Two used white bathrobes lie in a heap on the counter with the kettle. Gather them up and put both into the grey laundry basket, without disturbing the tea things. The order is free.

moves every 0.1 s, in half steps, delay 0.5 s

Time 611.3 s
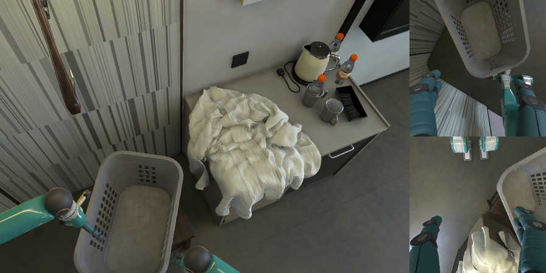C561 R508793287500600501416500554126t500425646i512574647m488574647e567747242 L415782320500600500585500447126t500575645i512426647m488426647e354725278

hold
E494490
E480465
E463435
E452414
E451413
E463434
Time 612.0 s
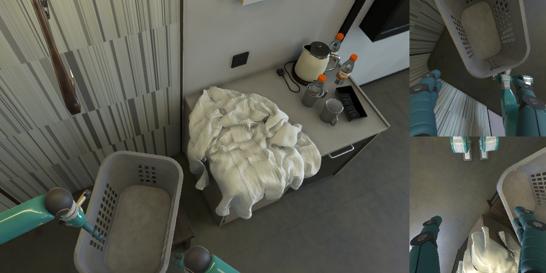C561 R508793287500600501416500554126t500425646i512574647m488574647e567747242 L415782320500600500585500447126t500575645i512426647m488426647e354725278

hold
hold
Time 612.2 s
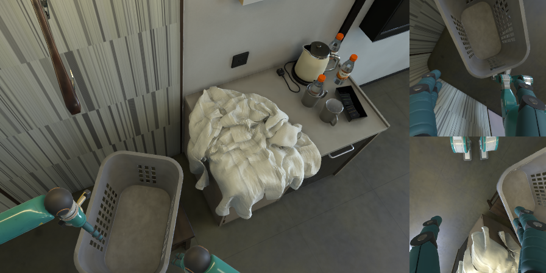C561 R508793287500600501416500554126t500425646i512574647m488574647e567747242 L415782320500600500585500447126t500575645i512426647m488426647e354725278

hold
hold
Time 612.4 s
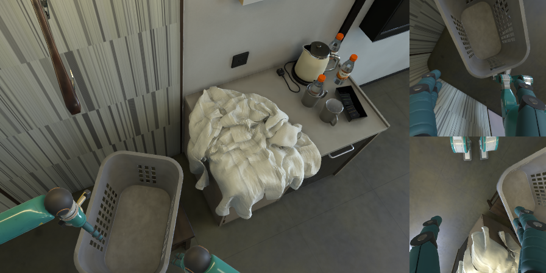C561 R508793287500600501416500554126t500425646i512574647m488574647e567747242 L415782320500600500585500447126t500575645i512426647m488426647e354725278

hold
hold
